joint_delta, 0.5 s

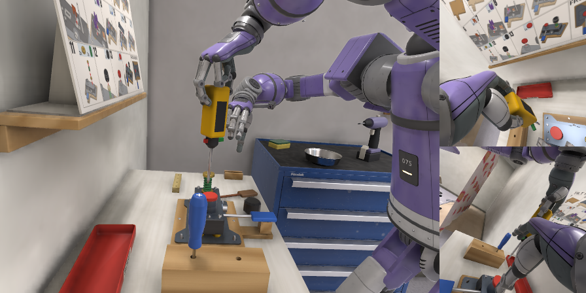R joints 51 81 -36 126 127 -33 -56, 401 -150 238, 19 46 -87, 32 81 50, 96, tips 15 -12 123, 24 106 124, 6 106 126, -10 40 66. L joints 139 3 -95 92 84 -102 116, 477 -69 351, -1 -2 -100, -86 -52 2, 35, tips 15 -21 125, 24 -71 126, 6 -71 125, -10 -43 56. Torso joints 454. Base. Camera 552 501 403, -16 -95 -26, -99 14 9

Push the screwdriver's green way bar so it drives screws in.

R519475489495460495537500t500500500i500500500m500500500r500500500 L501500502497500499496485t505456482i497524492m499522491r500500500 B500500500
